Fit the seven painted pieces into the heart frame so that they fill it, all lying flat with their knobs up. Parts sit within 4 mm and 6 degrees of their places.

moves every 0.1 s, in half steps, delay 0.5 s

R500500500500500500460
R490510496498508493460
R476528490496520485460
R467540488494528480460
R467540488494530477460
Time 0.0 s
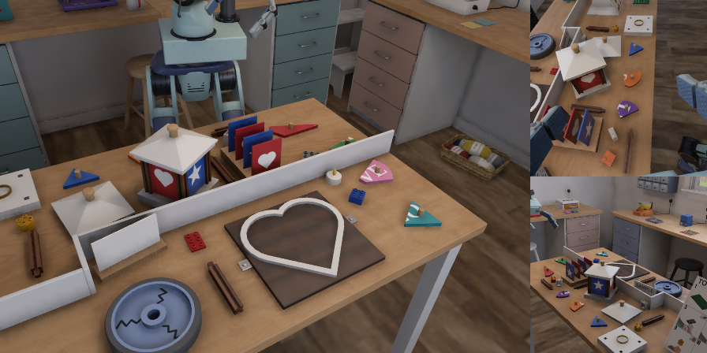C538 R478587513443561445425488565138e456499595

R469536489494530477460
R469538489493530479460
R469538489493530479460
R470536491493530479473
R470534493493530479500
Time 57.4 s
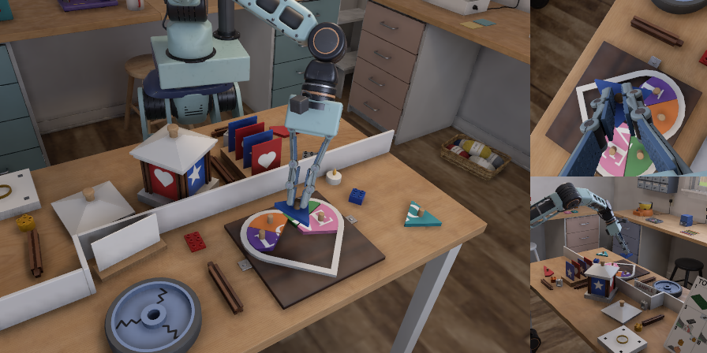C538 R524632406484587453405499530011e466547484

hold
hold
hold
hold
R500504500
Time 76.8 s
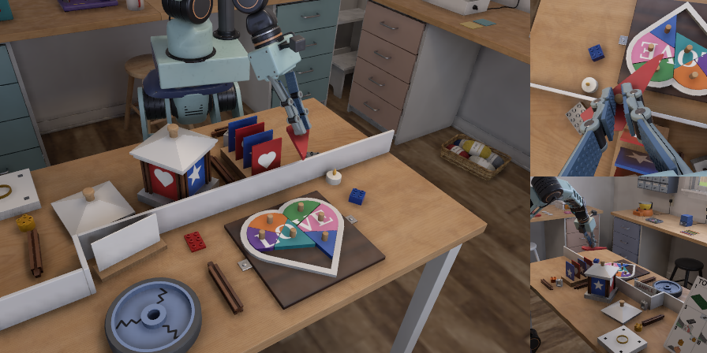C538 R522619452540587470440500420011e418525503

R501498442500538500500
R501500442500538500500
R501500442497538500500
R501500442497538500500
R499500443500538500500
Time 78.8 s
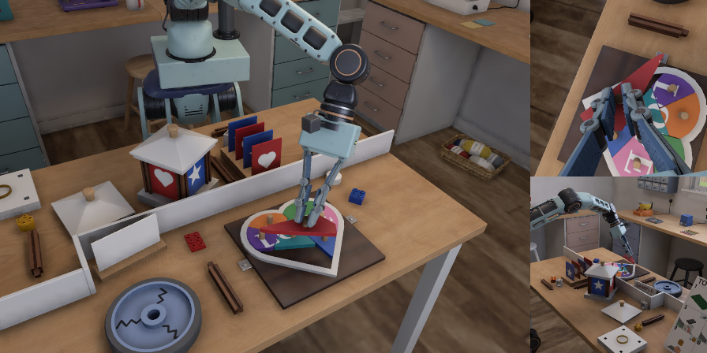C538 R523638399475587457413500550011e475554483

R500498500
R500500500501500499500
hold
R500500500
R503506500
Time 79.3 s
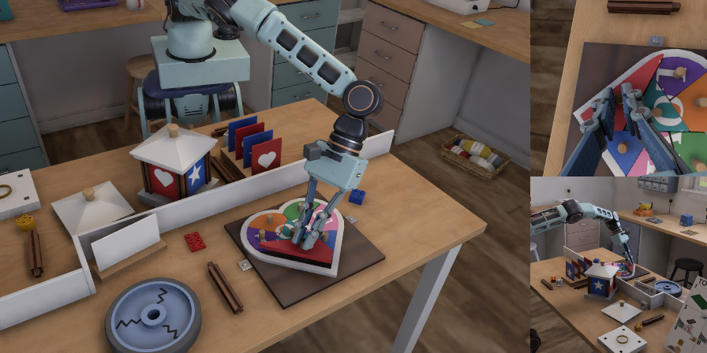C538 R523648398468586461422500563011e482564482

R503512500500502500500
R501514499
R501510499
R500508500
R500510500
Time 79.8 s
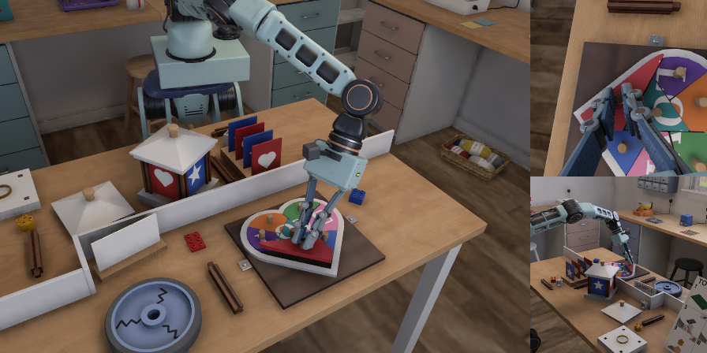C538 R523649398469587461422500563011e482565482

R500510497
R503508497
R501508499
R501508499
hold
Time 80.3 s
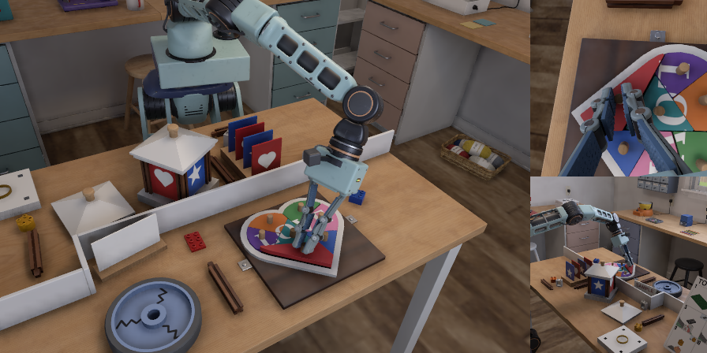C538 R523652398468587462423500564011e483567482

R503502500
hold
hold
R500500500
hold
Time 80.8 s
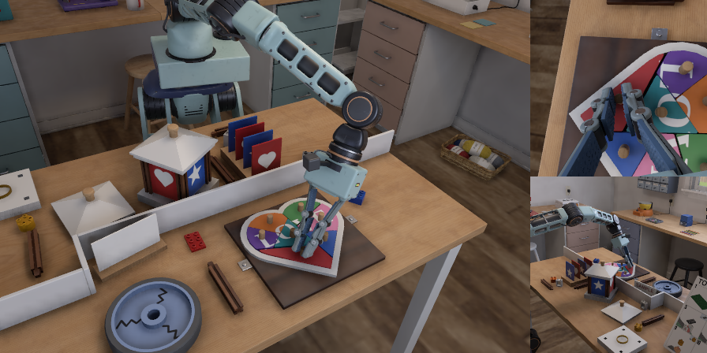C538 R523654397468587462423500564011e484569482

hold
hold
R500500500500500500516
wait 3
R500490500
R503462503
R509436508500500500540
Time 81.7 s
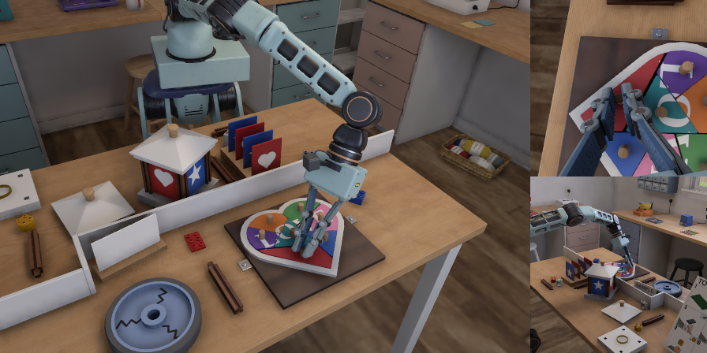C538 R523654397468587462423500563016e484569482

R514422517500500500540
R520418525500500500540
R526416531500500500535
R526422531
R523434528
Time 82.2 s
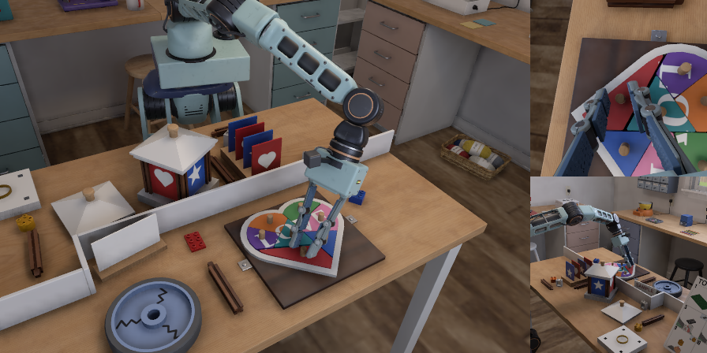C538 R524648398468587462423500564028e483565483

R519450521
R510472513
R503490503
R500498500
hold
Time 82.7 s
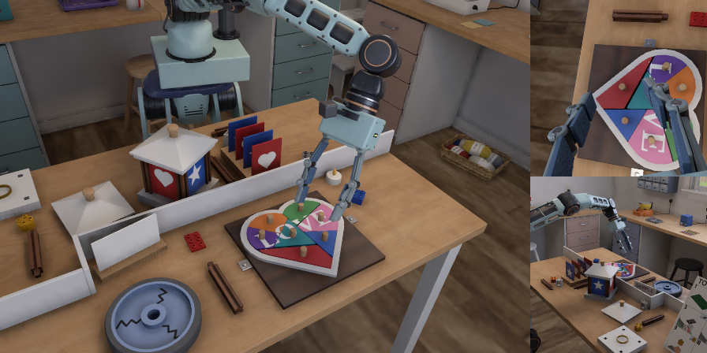C538 R530627405468587461423500563069e484553488

hold
hold
hold
hold
hold
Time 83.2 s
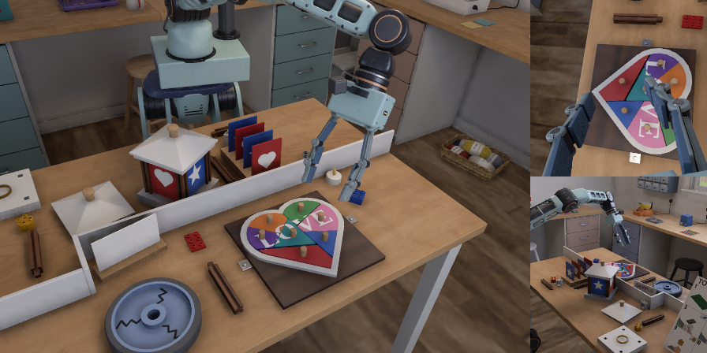C538 R531621407468587461423500563069e485552489

hold
hold
hold
hold
hold
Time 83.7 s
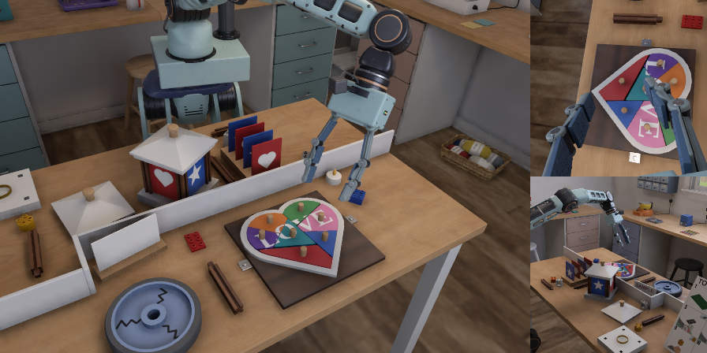C538 R531621407468587461423500563069e485552489

hold
hold
hold
hold
hold
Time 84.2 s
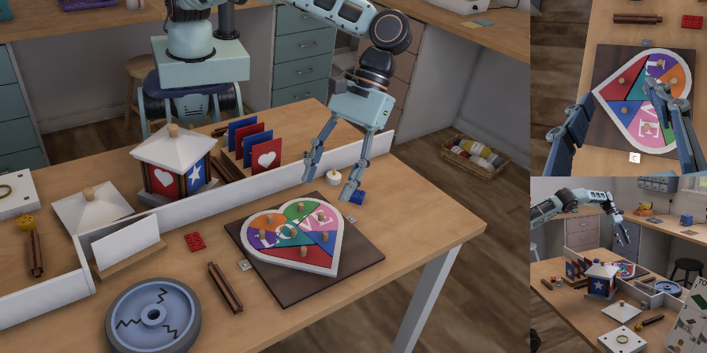C538 R531621407468587461423500563069e485552489

done
